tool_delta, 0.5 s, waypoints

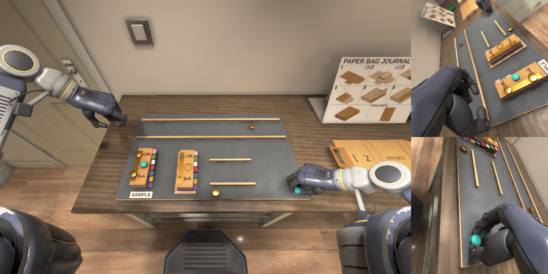R 317 564 185, 0 100 1, -87 0 50, 15, tips 15 30 124, 23 61 126, 6 61 125, -10 40 64, -21 39 57. L -295 409 335, 0 100 0, -100 0 -9, 13, tips 17 -28 106, 17 -67 107, 6 -44 74, -10 -40 66, -21 -39 60. Base. Head 0 54. Camera 1477, 0 81 59, 100 0 0

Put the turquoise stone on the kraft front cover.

R499500469500500500485t500511497i500495498m500494497r500500496l501501496 L500500500500500500501t500500500i501500500m500500500r500500500l500500500 B500500500
